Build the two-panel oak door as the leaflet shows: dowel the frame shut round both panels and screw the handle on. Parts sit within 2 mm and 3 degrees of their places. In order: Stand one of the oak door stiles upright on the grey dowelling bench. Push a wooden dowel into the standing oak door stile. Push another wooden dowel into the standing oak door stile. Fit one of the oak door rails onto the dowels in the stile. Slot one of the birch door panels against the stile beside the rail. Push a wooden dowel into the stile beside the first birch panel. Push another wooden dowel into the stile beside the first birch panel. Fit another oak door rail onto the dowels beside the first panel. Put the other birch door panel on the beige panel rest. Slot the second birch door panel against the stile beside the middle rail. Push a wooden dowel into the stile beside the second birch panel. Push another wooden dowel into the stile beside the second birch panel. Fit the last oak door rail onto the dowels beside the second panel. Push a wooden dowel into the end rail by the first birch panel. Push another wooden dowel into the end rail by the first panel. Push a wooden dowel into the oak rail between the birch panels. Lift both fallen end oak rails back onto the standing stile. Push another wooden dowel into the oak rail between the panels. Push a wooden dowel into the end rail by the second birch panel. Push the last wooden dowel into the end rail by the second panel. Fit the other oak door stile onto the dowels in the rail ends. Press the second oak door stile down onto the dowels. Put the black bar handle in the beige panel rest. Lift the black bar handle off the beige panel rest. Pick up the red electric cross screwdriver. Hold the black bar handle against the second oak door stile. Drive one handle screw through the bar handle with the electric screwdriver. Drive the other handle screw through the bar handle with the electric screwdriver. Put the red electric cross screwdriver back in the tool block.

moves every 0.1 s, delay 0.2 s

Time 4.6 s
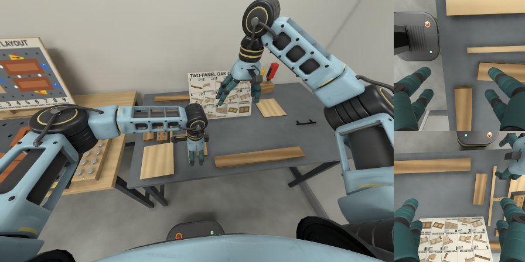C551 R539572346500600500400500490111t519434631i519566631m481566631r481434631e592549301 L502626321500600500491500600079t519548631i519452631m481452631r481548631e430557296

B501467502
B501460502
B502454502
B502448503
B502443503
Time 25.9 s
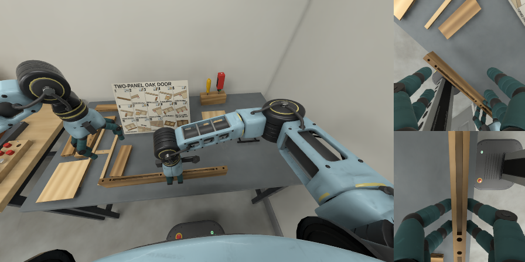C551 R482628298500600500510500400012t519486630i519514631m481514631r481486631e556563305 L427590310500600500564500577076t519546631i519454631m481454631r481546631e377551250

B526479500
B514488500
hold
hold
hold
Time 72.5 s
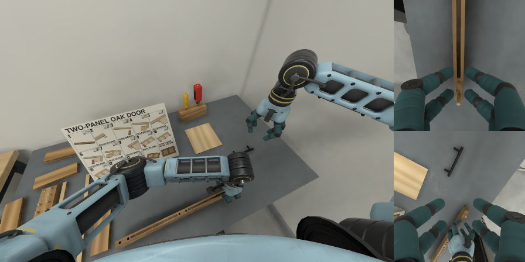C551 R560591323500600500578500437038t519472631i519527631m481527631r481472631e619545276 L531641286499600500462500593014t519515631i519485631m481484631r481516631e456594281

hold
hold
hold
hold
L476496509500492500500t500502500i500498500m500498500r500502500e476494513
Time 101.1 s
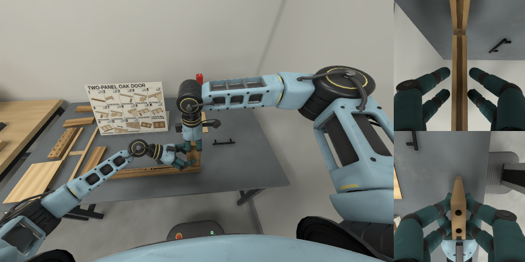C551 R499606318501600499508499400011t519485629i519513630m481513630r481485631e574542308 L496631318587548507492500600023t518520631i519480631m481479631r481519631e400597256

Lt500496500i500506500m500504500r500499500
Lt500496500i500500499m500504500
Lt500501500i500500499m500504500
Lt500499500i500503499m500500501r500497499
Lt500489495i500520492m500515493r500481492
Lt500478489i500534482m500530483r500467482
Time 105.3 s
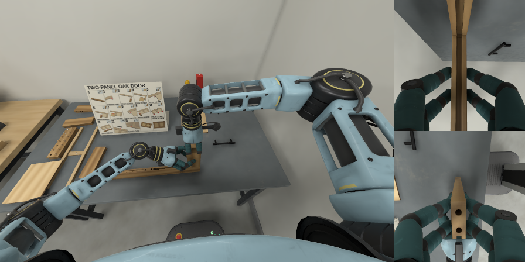C551 R500609317502600498508498400015t519483630i519515631m481515631r481483631e574543308 L496634317587548508491500600015t518515630i519483631m481483631r481516631e400598254

Rt500490501i500510500 Lt500529501i500471499m500472500r500528500
Rt500496501m500507500r500495500 Lt500526501i500473499m500473500r500527500
hold
Rt500501500 Li500492500m500492500
Li500497500
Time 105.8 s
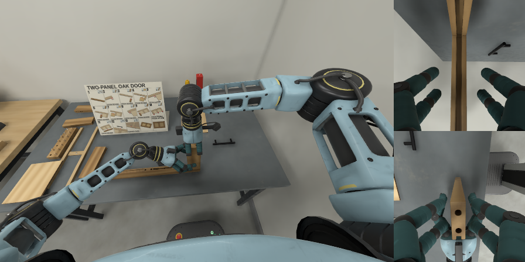C551 R500609317502600498508498400036t519473631i519525631m481525631r481474631e574543308 L496634317587548508491500600066t518542631i519459631m481460631r481540631e400598254

hold
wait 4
R501498499 L498499499
R501489499 L484495498500500501500
R501478499 L468489496500500503500
R500470499 L460479495499500508500
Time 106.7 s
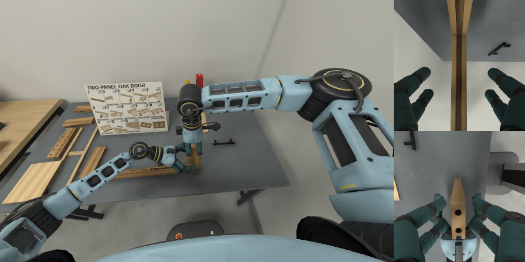C551 R500608317502600498508498400036t519474631i519526631m481526631r481474631e574543307 L495634317587548508491500600079t518548631i519452631m481452631r481548631e399598253

R500469498 L461469495499501515500
R500478498 L468459496498502524500
R501488499 L472454497497502531500
L468461497497502534500
L459473497498503534500
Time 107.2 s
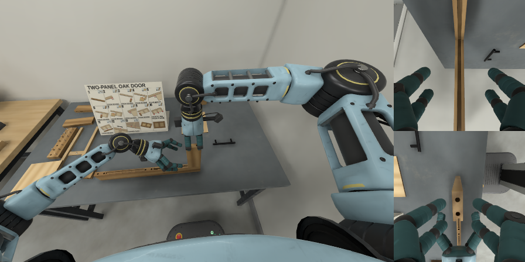C551 R500598317502600499508498400036t519474631i519526631m481526631r481474631e575539307 L480622316574567506492500600080t518548631i519452631m481452631r481548631e390585255

L448490495498506532500
L438505493498508529500
L432515492499509527500
L429519492500509526500
L428521491500509526500
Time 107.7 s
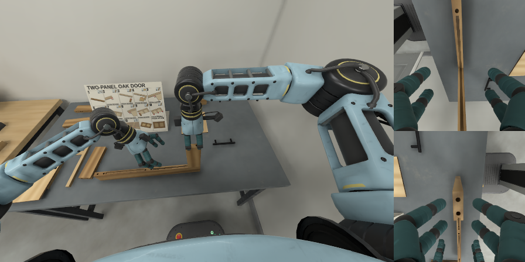C551 R500597317502600498508498400036t519474631i519526631m481526631r481474631e575539307 L456618314538593500500499600080t518548631i519452631m481452631r481548631e385574257

L428522491501509526500
L428522491502509526500
L429522491502509526500
L429522491503509526500
L433521492503509525500
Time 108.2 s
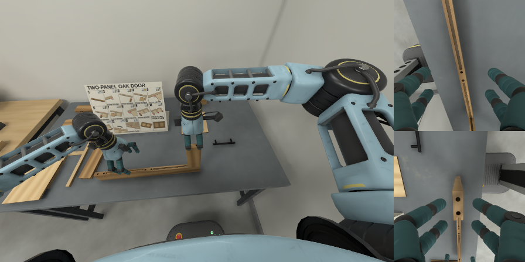C551 R500597317502600498508498400036t519474631i519526631m481526631r481474631e575539307 L425628311503600500513499599080t518548631i519452631m481452631r481548631e380568248

L452515494503506518500
L474507496
hold
hold
hold
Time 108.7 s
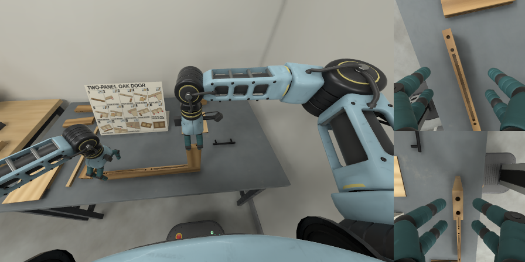C551 R500597317502600498508498400036t519474631i519526631m481526631r481474631e575539307 L407633309481598504521500598080t518548631i519452631m481452631r481548631e378565243

hold
hold
hold
L502499498
hold
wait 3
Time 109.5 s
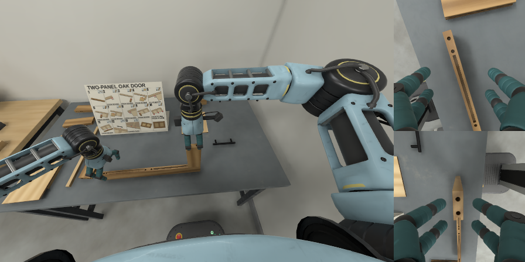C551 R500597317502600498508498400036t519474631i519526631m481526631r481474631e575539307 L407633309480598504521500598080t518548631i519452631m481452631r481548631e378565243

B502504502
B506511505
B510520508
B513528511
B517536514
B520543518
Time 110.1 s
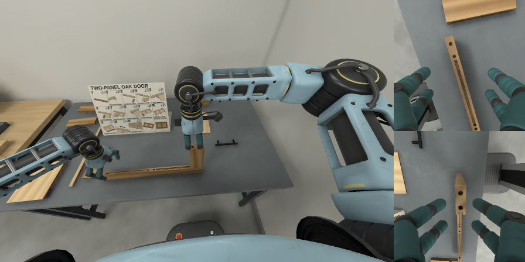C551 R499597318501600498508498400036t519474631i519526631m481526631r481474631e571539308 L406633309480598504521500598080t518548631i519452631m481452631r481548631e374565243

B523549520
B525553522
B527558524
B528561525
B529564526
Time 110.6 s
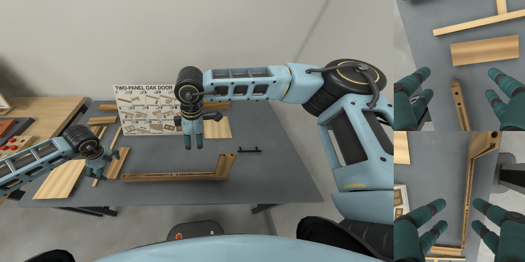C551 R500597317502600498508498400036t519474631i519526631m481526631r481474631e574539307 L406633309480598504521500598080t518548631i519452631m481452631r481548631e377565243

B530565526
B530565526
B530563526
B528561526
B527557524
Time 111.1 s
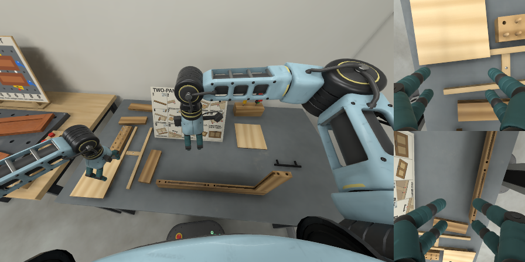C551 R500597317502600498508498400036t519474631i519526631m481526631r481474631e575539307 L407633309480598504521500598080t518548631i519452631m481452631r481548631e378565243

B525553522
B523548519
B519542517
B516534514
B513527511
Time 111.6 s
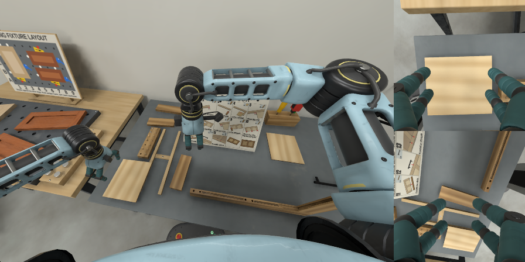C551 R500597317502600498508498400036t519474631i519526631m481526631r481474631e573538308 L407633309481598504521500598080t518548631i519452631m481452631r481548631e376565242

L503498498 B509519508
B505510505
hold
hold
hold
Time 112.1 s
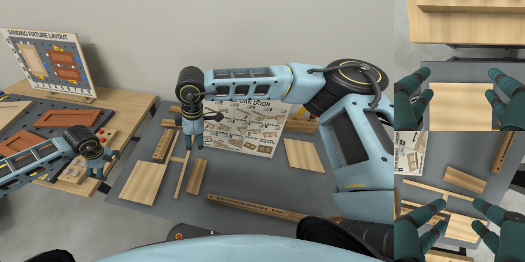C551 R501597317502600498508498400036t519474631i519526631m481526631r481474631e577538306 L408634309481598504521500598080t518548631i519452631m481452631r481548631e379565242

hold
hold
hold
hold
hold
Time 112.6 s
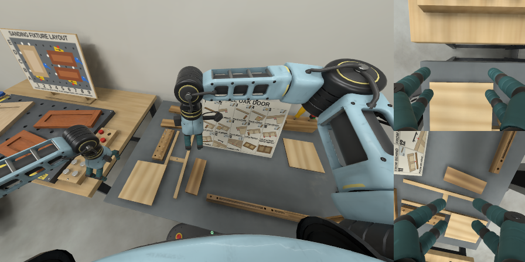C551 R500597317502600498508498400036t519474631i519526631m481526631r481474631e575539307 L406633309480598504521500598080t518548631i519452631m481452631r481548631e377565243

L504519501
L505540503500501500500
L506553503
L505552502
L504535501
